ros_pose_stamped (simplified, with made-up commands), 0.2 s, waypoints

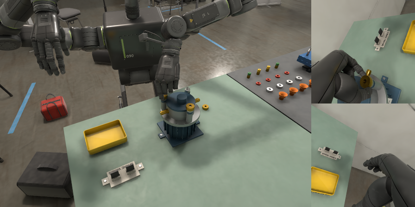R 435 -250 1129, 0 0 -100, 100 0 0, 96, tips 15 -12 123, 21 106 124, 4 106 125, -13 107 122, -28 104 102. L 480 53 977, 0 0 -100, -91 41 0, 14, tips 14 -26 124, 15 -66 125, 6 -44 64, -10 -41 57, -22 -41 52. Base. Camera 1037 -51 1417, -76 10 -65, 17 98 -5
right_pose: {position: {x: 0.4352, y: -0.2497, z: 1.1292}, orientation: {x: -0.707, y: -0.707, z: 0.001, w: 0.001}}
right_gripper: {position: 0.0960}
right_thumb: {thumb_x: 0.0150, thumb_y: -0.0120, thumb_z: 0.1231}
right_index: {index_x: 0.0211, index_y: 0.1056, index_z: 0.1242}
right_middle: {middle_x: 0.0040, middle_y: 0.1063, middle_z: 0.1253}
right_ring: {ring_x: -0.0125, ring_y: 0.1067, ring_z: 0.1216}
right_little: {little_x: -0.0281, little_y: 0.1044, little_z: 0.1022}
left_pose: {position: {x: 0.4801, y: 0.0529, z: 0.9774}, orientation: {x: -0.545, y: 0.839, z: 0.000, w: 0.001}}
left_gripper: {position: 0.0138}
left_thumb: {thumb_x: 0.0142, thumb_y: -0.0263, thumb_z: 0.1243}
left_index: {index_x: 0.0148, index_y: -0.0661, index_z: 0.1254}
left_middle: {middle_x: 0.0065, middle_y: -0.0442, middle_z: 0.0636}
left_ring: {ring_x: -0.0097, ring_y: -0.0415, ring_z: 0.0573}
left_little: {little_x: -0.0218, little_y: -0.0412, little_z: 0.0518}
base: {forward: 0.0000, left: 0.0000, turn_left: 0.000}

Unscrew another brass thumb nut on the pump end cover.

right_pose: {position: {x: 0.4351, y: -0.2500, z: 1.1292}, orientation: {x: -0.707, y: -0.707, z: 0.001, w: 0.000}}
right_thumb: {thumb_x: 0.0149, thumb_y: -0.0120, thumb_z: 0.1231}
left_pose: {position: {x: 0.4799, y: 0.0521, z: 0.9775}, orientation: {x: -0.399, y: 0.917, z: 0.001, w: 0.000}}
left_gripper: {position: 0.0146}
left_thumb: {thumb_x: 0.0142, thumb_y: -0.0253, thumb_z: 0.1243}
left_index: {index_x: 0.0149, index_y: -0.0666, index_z: 0.1252}
left_middle: {middle_x: 0.0064, middle_y: -0.0438, middle_z: 0.0647}
left_ring: {ring_x: -0.0098, ring_y: -0.0411, ring_z: 0.0584}
left_little: {little_x: -0.0216, little_y: -0.0408, little_z: 0.0529}
